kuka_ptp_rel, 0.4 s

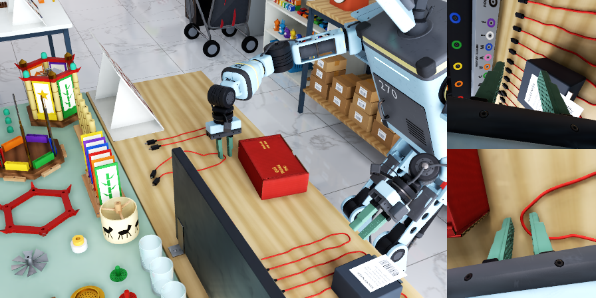R joints 100 23 -81 56 85 -79 -61, 640 -176 14, -1 17 -99, 100 4 0, 23. L joints 126 86 -110 125 41 -49 -27, 526 426 156, 77 5 -64, -64 -5 -77, 47. Torso joints 410. Base. Camera 1159 1131 987, -30 -77 -56, -93 36 1

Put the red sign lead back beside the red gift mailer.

R: PTP_REL {A1 -0.01, A2 0.10, A3 0.01, A4 0.20, A5 -0.02, A6 0.04, A7 0.10}
R: GRIP(0.4)
